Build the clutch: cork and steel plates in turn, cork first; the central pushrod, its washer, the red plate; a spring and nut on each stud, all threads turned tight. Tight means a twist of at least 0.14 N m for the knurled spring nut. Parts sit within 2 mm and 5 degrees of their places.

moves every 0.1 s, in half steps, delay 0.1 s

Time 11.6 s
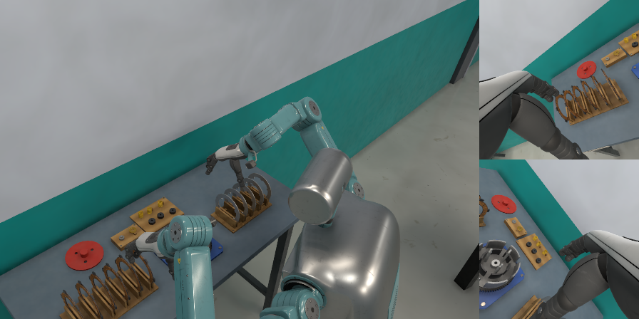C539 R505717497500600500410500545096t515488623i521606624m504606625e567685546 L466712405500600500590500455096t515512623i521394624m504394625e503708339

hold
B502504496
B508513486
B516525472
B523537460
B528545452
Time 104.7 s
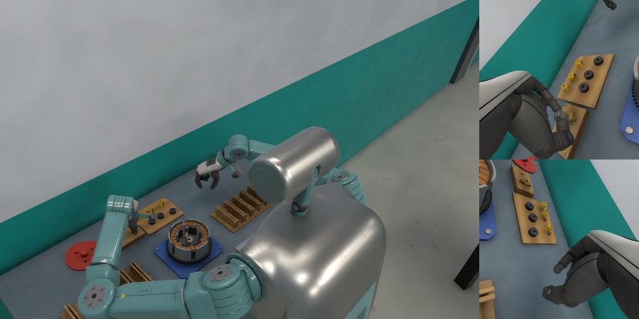C539 R490767541501600509400500505014t515526625i516567625m506543574e584734538 L436766485508600501517500402005t518468606i518439608m506455563e438729389

L555470498500536500500
L557470499498536499500
L558472497499536497500
L558472497501536498500
L558474497500536500500e497486516
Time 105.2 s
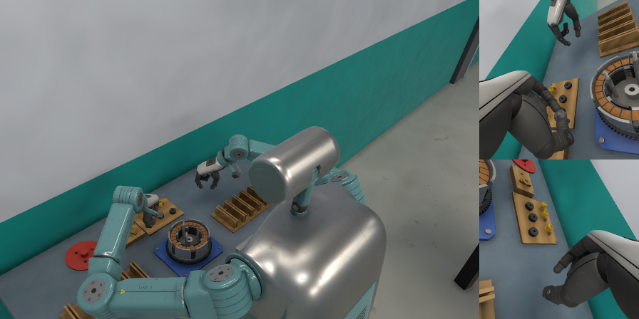C539 R490767541501600509400500505014t515526625i516567625m506543574e584734538 L450759484509600499487500401005t518468606i518439608m506455563e437726391

L558476497500536500500
L560480498498536499500
L561484496498536499500
L563486497500536500500
L563492497501536498500
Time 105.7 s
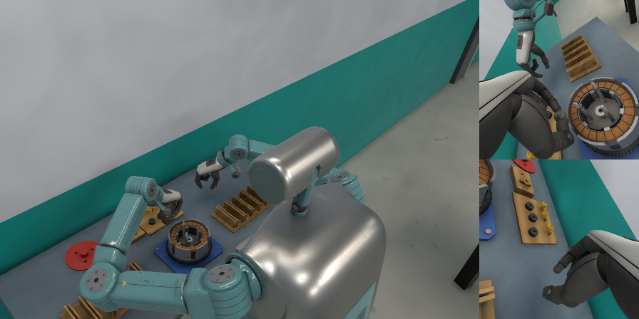C539 R490767541501600509400500505014t515526625i516567625m506543574e584734538 L467752483507600496452500412005t518468606i518439608m506455563e437724397

L561504496499534497500
L545522498498530499500
L525540498500522500500
L511536500500512500500
L503518499
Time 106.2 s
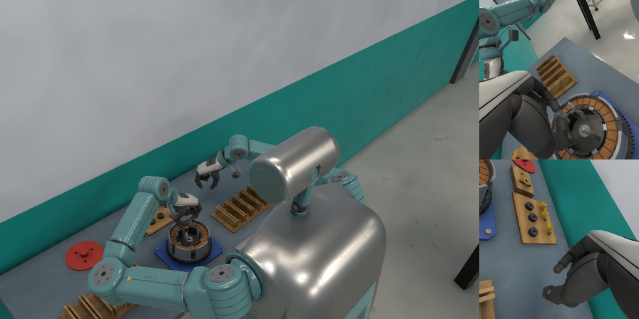C539 R490767541501600509400500505014t515526625i516567625m506543574e584734538 L479757482507600494431500428005t518468606i518439608m506455563e440727403

hold
hold
L500504500
L499522502t501498499i501505497
L501540503
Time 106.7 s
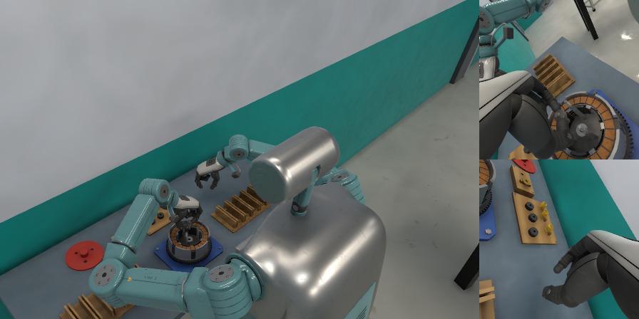C539 R490767541501600509400500505014t515526625i516567625m506543574e584734538 L479759482506600494430500428005t518468606i518439608m506455563e440728403

L502548501
L500544500
L500536500
L500526500
L500514500
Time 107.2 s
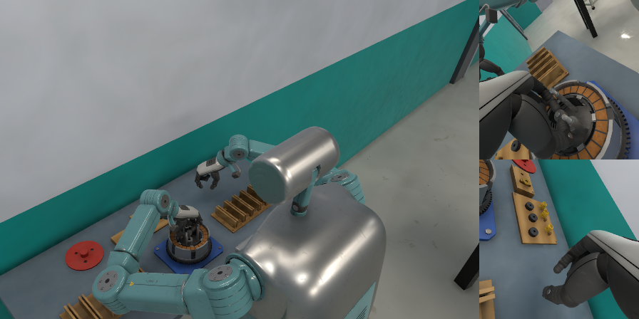C539 R490767541501600509400500505014t515526625i516567625m506543574e584734538 L479770483506600494430500428005t519468606i518439607m506455563e442733402

L500504500
L500500500
hold
L500500500
L500504500t499499499i500504498
L500508500t499500500i500503499m500500501
L500510500m500501502
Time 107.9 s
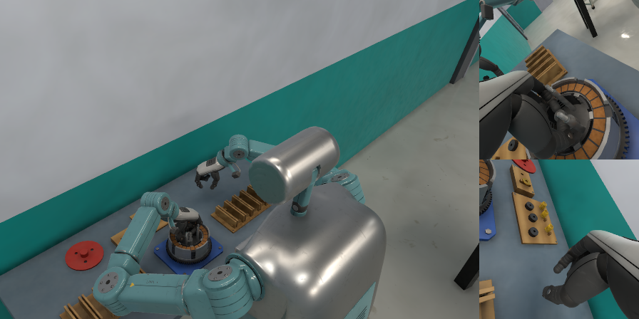C539 R490767541501600509400500505014t515526625i516567625m506543574e584734538 L479772483506600494430500428006t518468606i518439607m506455563e443734402

L500512500m500501503
L500512500m500501503
L500510500i500502499
Lm500500502
L500500500
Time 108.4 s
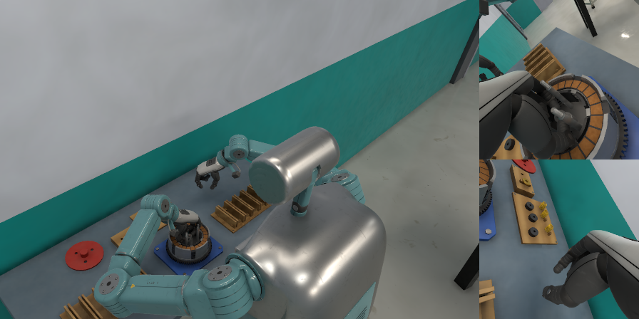C539 R490767541501600509400500505014t515526625i516567625m506543574e584734538 L479774483506600494430500428006t518468607i518439608m506456567e443735401

Lm500500502
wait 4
Lt500500499
Lt500500499i500501500
Lt500501500i500499500
hold
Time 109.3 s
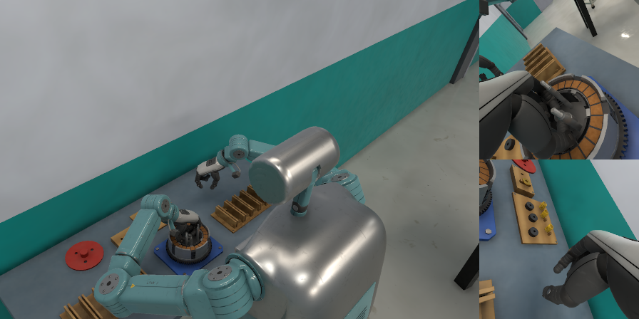C539 R490767541501600509400500505014t515526625i516567625m506543574e584734538 L479774483506600494430500428006t518469606i518439608m506456568e443735401

Lt500502501i500498500
Lt500503501i500498500
Lt499504501i499496500
Lt499504500
Lt499504500
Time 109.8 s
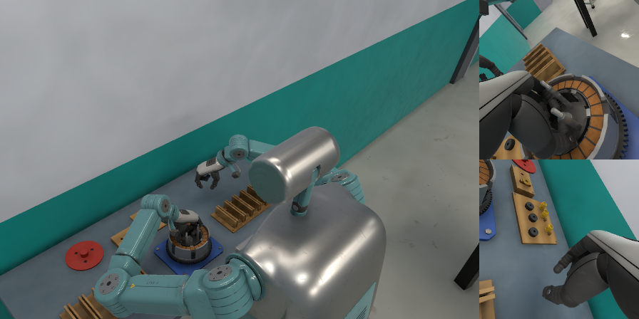C539 R490767541501600509400500505014t515526625i516567625m506543574e584734538 L479774483506600494430500428010t518472607i518436608m506456569e443735401

hold
Lt499503500
L498482499
L498456499t499503500
L500438500t500499500m500500501
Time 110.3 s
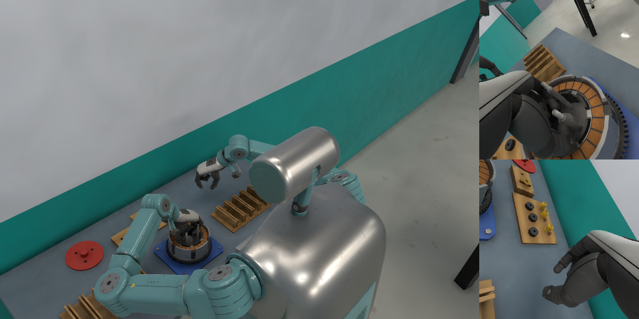C539 R490767541501600509400500505014t515526625i516567625m506543574e584734538 L479773483506600493430499428014t517474607i517434608m506456569e443735402

L500434500m500500503
L500440500m500500504
L500450500t500499500m500500504
L500468500t500499500m500500503
hold
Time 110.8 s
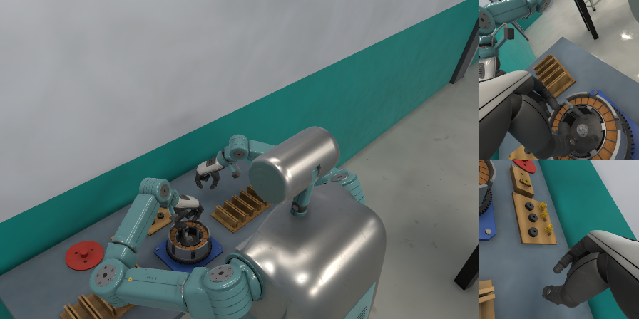C539 R490767541501600509400500505014t515526625i516567625m506543574e584734538 L479758483506600494430500428013t517474607i517434608m506456572e441728404

hold
hold
Li500499500
Lt501503505i499494507
Lt501515515i498481516
Lt501529517i498468515
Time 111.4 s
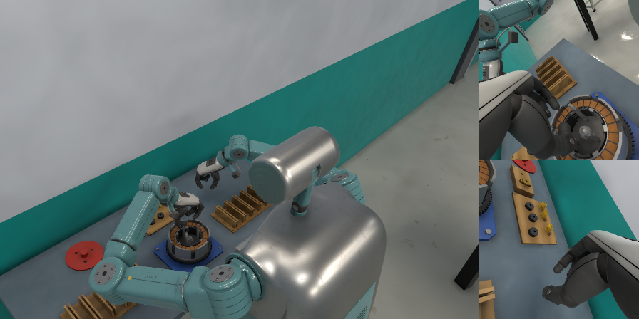C539 R490767541501600509400500505014t515526625i516567625m506543574e584734538 L479756483506600494430500428016t518474609i517430612m506456574e440727404

Lt498533512i499468508
Lt498525504
Lt498512499
Lt498505499
hold
Lt499502499
L497496501502498501500t500493501i500509502
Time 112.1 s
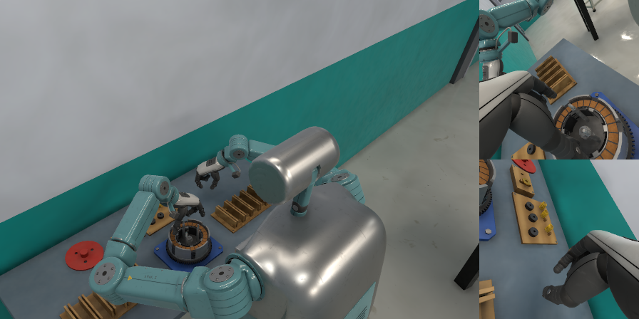C539 R490767541501600509400500505014t515526625i516567625m506543574e584734538 L479756483506600494430500428071t515511623i515395624m506456574e440727404

L488486503503496503500t500488501i500514502
L474482504504492506500t500484501i500516501
L457492508505490509500t500487500i500511500
L447502512506488511500t500488500i500510500
L442510514508486512500t500487500i500511500
